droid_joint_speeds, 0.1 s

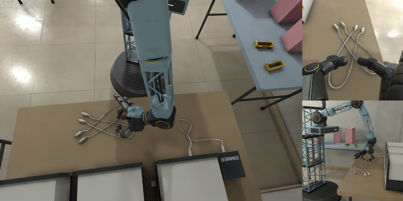R joints -12 66 13 99 107 -64 65, 678 40 82, 9 -74 -66, -96 -23 13, 22, tips 0 -23 158, 30 125 157, 0 22 160, -30 125 157. Torso joints 639. Camera 859 191 883, -38 -2 -92, -22 97 7

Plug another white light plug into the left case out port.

[0.29, 0.06, -0.03, -0.17, 0.31, -0.06, 0.02, 0.86, 0.000, 0.000, 0.000, 0.000, 0.000, 0.000, 0.000, 0.000, 0.000, 0.000, 0.000, 0.000, 0.001]
